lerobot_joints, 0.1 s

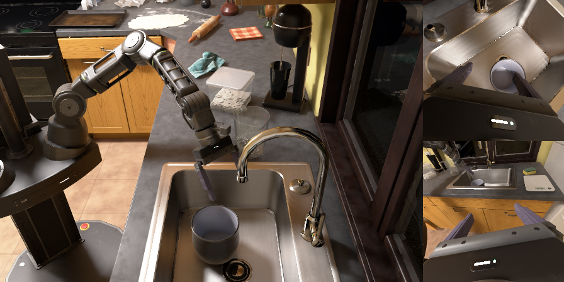R joints 67 7 32 107 46 70 56, 494 -290 1077, 46 76 -46, 88 -47 10, 110. L joints 60 39 62 90 118 -44 10, 662 378 967, 54 -4 -84, -10 -100 -2, 110. Torso joints 540. Camera 1251 -193 1758, -60 52 -60, 67 74 -4
{"right_j1.pos": 67.1, "right_j2.pos": 6.9, "right_j3.pos": 32.5, "right_j4.pos": 107.2, "right_j5.pos": 45.6, "right_j6.pos": 69.7, "right_j7.pos": 56.2, "right_grip.pos": 100, "left_j1.pos": 60.0, "left_j2.pos": 38.6, "left_j3.pos": 61.5, "left_j4.pos": 89.8, "left_j5.pos": 118.0, "left_j6.pos": -43.9, "left_j7.pos": 9.9, "left_grip.pos": 100, "t1.pos": 539.6}

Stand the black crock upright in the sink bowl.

{"done": true}
